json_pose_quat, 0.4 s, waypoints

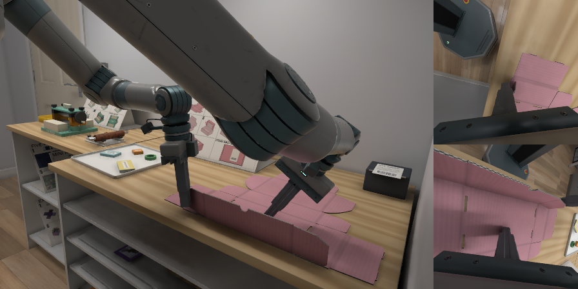R 633 -139 17, -24 45 -86, -27 82 50, 0. L 465 -2 34, 8 -11 -99, 72 69 -2, 0. Base. Camera 133 -612 375, 55 79 -26, 83 -56 4
{"right": {"position": [0.633, -0.139, 0.017], "rotation": [0.083, 0.165, -0.950, -0.251], "gripper": 0.000}, "left": {"position": [0.465, -0.002, 0.034], "rotation": [0.059, 0.391, 0.918, -0.034], "gripper": 0.000}, "base": [0.000, 0.000, 0.000]}

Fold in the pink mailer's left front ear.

{"right": {"position": [0.631, -0.139, 0.011], "rotation": [0.086, 0.164, -0.951, -0.249]}, "left": {"position": [0.513, -0.011, 0.031], "rotation": [0.065, 0.237, 0.965, -0.097]}}
